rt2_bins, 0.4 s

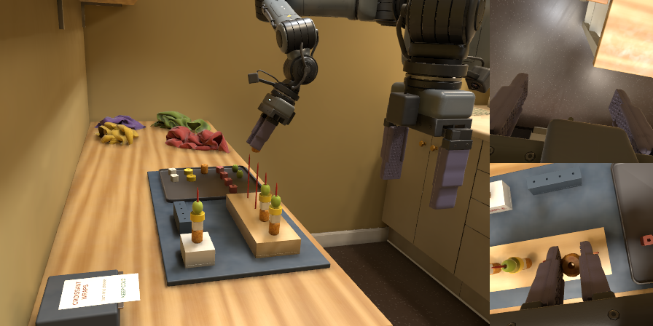R 435 -168 207, 50 0 -87, 0 -100 0, 21. L 390 372 293, 0 0 -100, 0 -100 0, 94. Base. Camera 746 806 471, -27 -92 -30, -96 27 4

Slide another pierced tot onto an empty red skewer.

0 132 159 120 128 128 128 199 128 128 128 128 128 128 0 128 128 128
